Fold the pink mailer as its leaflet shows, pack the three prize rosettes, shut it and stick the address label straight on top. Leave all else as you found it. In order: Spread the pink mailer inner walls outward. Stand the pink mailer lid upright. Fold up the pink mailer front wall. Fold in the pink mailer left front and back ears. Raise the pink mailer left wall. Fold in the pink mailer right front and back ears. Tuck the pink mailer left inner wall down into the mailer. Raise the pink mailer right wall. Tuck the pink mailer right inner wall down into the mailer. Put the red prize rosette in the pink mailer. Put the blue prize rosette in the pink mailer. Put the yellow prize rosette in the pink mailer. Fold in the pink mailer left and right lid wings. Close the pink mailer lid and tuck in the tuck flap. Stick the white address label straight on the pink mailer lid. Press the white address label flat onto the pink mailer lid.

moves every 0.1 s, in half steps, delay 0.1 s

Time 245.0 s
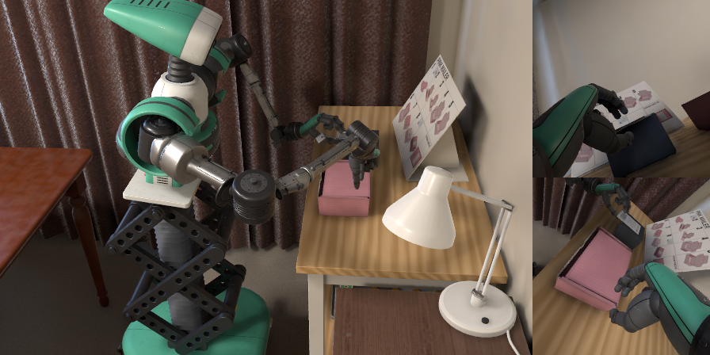C531 R554716601500600500520500598028t515525624i524569625m506569625r490540566l479539559e486676525 L549729693585533458466594506030t515476624i524430625m506430625r490460566l479461560e464670747

L504500499
hold
hold
hold
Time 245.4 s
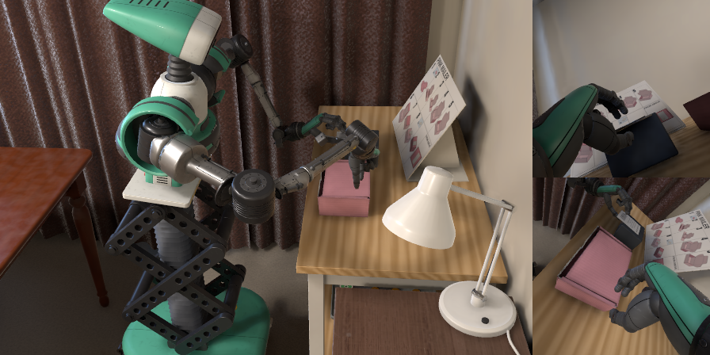C531 R554716600501600500520500598028t515525624i524569625m506569625r490540566l479539559e486676525 L550729693585533458466594506030t515476624i524430625m506430625r490460566l479461560e465670747

hold
Lt500496500i500502500m500503500
Lt500494500i500504500m500505500
Li500504500m500505500
Lt500495500i500504500m500505500
Lt500496500i500504500m500505500
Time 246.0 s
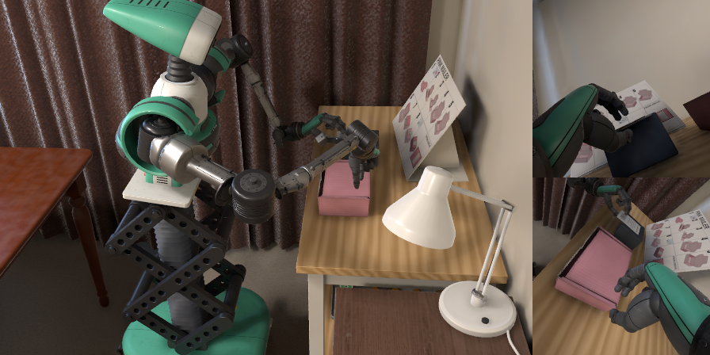C531 R554716601501600500520500598028t515525624i524569625m506569625r490540566l479539559e486676525 L550729693585533458466594506021t515471624i524434625m506435625r490460566l479461560e465670747

Lt500496500i500504500m500505500
Lt499496500i500505500m500505500
Lt499496500i500505500m500505500
Lt500495500i500505500m500505500
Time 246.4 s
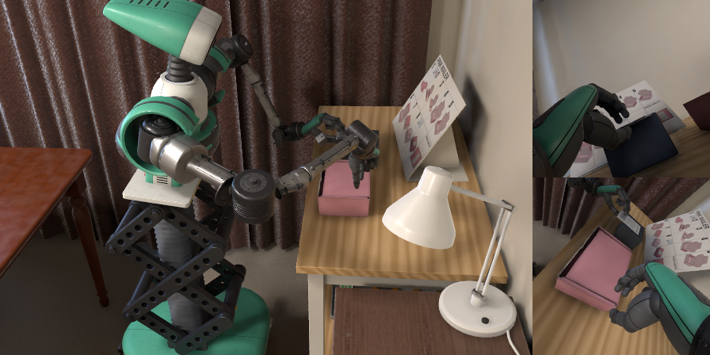C531 R553716601501600500520500598028t515525624i524569625m506569625r490540566l479539559e486676525 L550729693585533458466594506011t515466625i524439625m506441626r490460566l479461560e465670747

Lt500495500i500505500m500505500
Lt500495500i500505500m500505500
Lt500495500i500505500
Lt500496498i500501499m500502498
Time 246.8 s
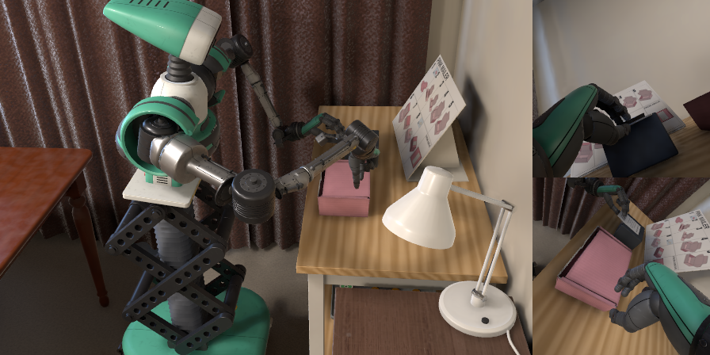C531 R553716601501600500520500598028t515525624i524569625m506569625r490540566l479539559e486676525 L550729693585533458466594506000t515461625i524445626m506446626r490460566l479461560e465670747

Lt501491497i499502499m500504497r500500498l500500498
Lt501486495i498504498m500507496r500500497
Lt501487495i498506498m500508496r500500497l501500497
Lt501487495i499507497m499509496r500500497
